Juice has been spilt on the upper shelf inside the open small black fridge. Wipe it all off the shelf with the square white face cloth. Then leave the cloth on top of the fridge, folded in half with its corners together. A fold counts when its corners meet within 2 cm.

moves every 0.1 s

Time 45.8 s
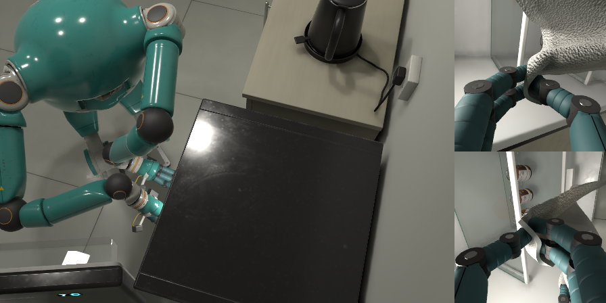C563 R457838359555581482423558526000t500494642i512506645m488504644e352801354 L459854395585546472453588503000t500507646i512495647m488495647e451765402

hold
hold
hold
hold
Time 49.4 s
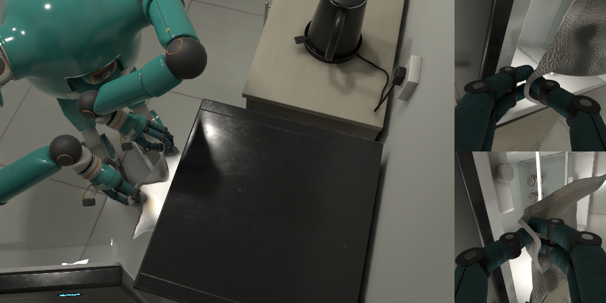C563 R438783358555581479424559527000t500494642i512506645m488504644e338765354 L456789399575564482434574488000t500507646i512496647m488495647e475712415

R500478499e499479503 L500479500e501482503
R500478500e499480503 L500478500e501482503
R500477500e499479503 L500477500499500500500e501481504
R500478500e499479503 L500478500e501481504
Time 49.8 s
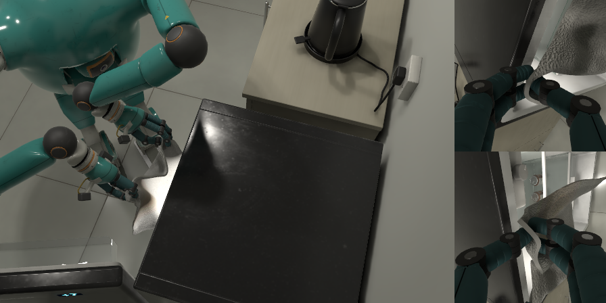C563 R438773358555581478424559526000t500494642i512506645m488504644e338756355 L456779399575563481434574488000t500507646i512496647m488495647e475704417

R500480500e498480504 L500481500e501483503
R500481500e498480505 L501480500e501483504
R500482500e497480506 L500481500e500483504
R500488500e497483507 L500487500501500500500e499487503
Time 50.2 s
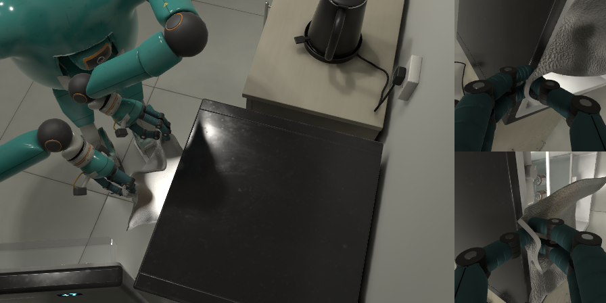C563 R438765358555581478424559526000t500494642i512506645m488504644e338747357 L456771399575563481434574488000t500507646i512496647m488495647e476696418

R500494500e498491505 L500494500e501496501
R500501501501500500500 L500500500e502503500
hold
hold
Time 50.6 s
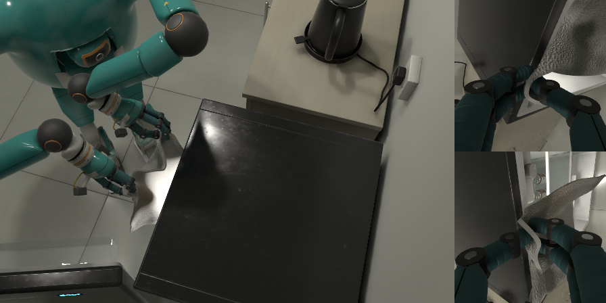C563 R438765358555581479424559527000t500494642i512506645m488504644e337745359 L456771399575564482434574489000t500507646i512496647m488495647e476696418

hold
hold
hold
hold
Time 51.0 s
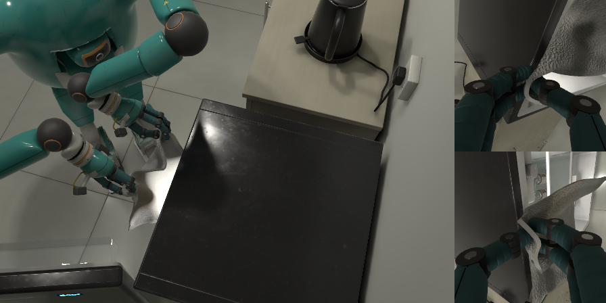C563 R438765358555581479424559527000t500494642i512506645m488504644e337745358 L456771399575564482434574489000t500507646i512496647m488495647e476696419

hold
hold
hold
hold
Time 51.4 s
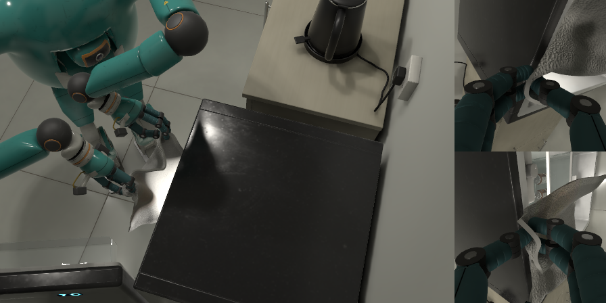C563 R438765358555581479424559527000t500494642i512506645m488504644e337745358 L456770399575564482434574489000t500507646i512496647m488495647e476696419

hold
hold
hold
hold
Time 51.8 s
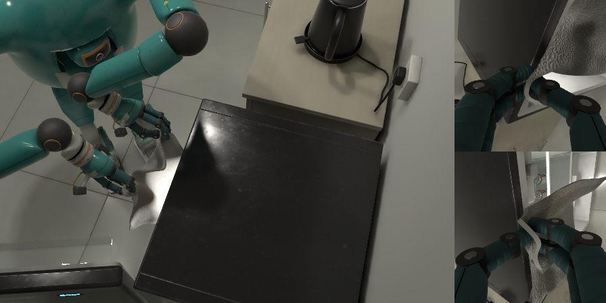C563 R438765358555581479424559527000t500494642i512506645m488504644e337745358 L456770399575563482434574489000t500507646i512496647m488495647e476696419

R501490496499500499500 L501489499501499500500e498487503
R502479491498501498500 L502477498502498499500e493471508
R503466486498503497500 L502464497503497498500e488453514
R504460483498503496500 L503456497504497497500e482446520
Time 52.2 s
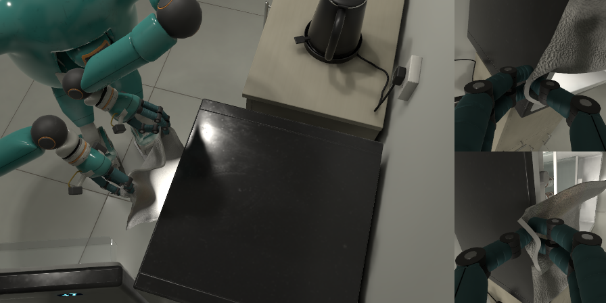C563 R439754354557578476427562527000t500494642i512506645m488504644e338741357 L457759398577563486436576489000t500507646i512496647m488495647e473685422

R505452480497503495500 L503448495503497497500e481443526
R505455481497504495500 L503450496504497498500e489458524
R505454481496504495500 L504449496503496498500e497472520
R506455480496504495500 L504450496503496497500e500479517
